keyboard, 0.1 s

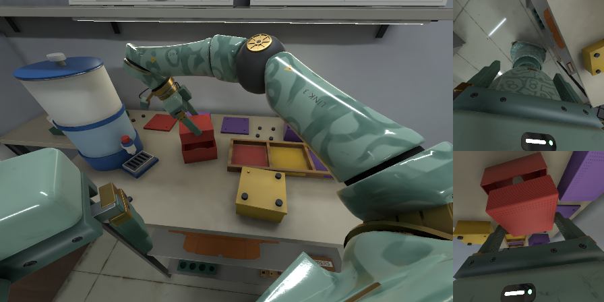R -101 291 453, 49 87 11, -22 0 98, 100. L -138 185 26, 0 100 0, 82 0 58, 110. Base. Head -35 43. Camera 412, 0 68 73, 100 0 0

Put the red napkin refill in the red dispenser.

R> f4 s3 l1 x2
